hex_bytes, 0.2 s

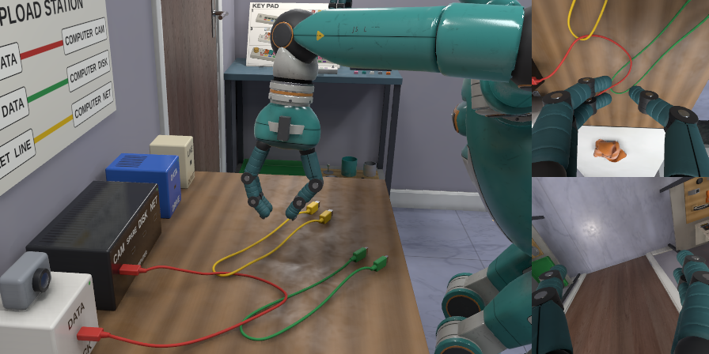R 211 175 1569, 0 100 0, -39 0 -92, 126, tips 0 -75 146, 12 74 147, -12 74 147. L 20 333 701, -9 98 -16, 98 6 -19, 20, tips 0 19 145, 12 -18 146, -12 -18 146. Base. Camera 474, 0 38 93, 100 -1 0

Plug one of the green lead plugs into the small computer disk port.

80080080080080080000080080080080080080080080080080B8EC80D7587C2406D80800800800800800800800800800800800800
